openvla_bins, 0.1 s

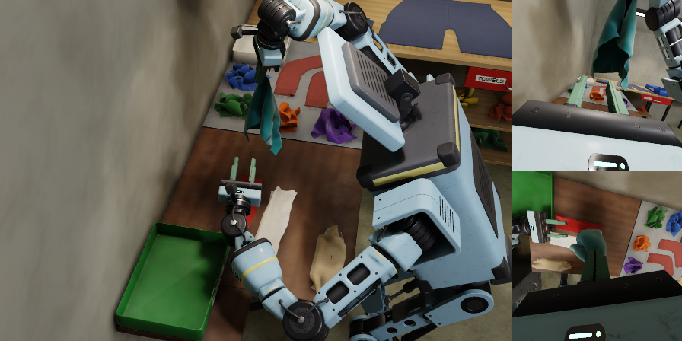R 9 -245 1675, -20 62 76, -19 -79 59, 2. L -31 -21 1753, 11 -84 53, 99 11 -4, 36. Base. Camera 1387, 3 -75 -67

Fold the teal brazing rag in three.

129 128 128 127 133 134 0 129 126 129 130 127 127 83 128 128 128
